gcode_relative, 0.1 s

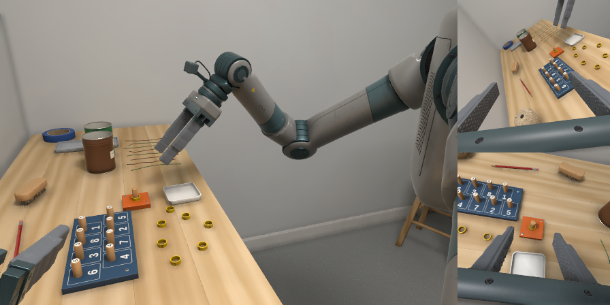R 654 46 126, 47 49 -73, 72 -69 0, 70. L 532 492 226, 58 -74 -34, -81 -46 -37, 128. Camera 193 639 406, 41 -84 -35, -90 -44 1

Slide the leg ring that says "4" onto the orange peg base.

T1 G91 G1 X0.2 Y0.2 Z0.3
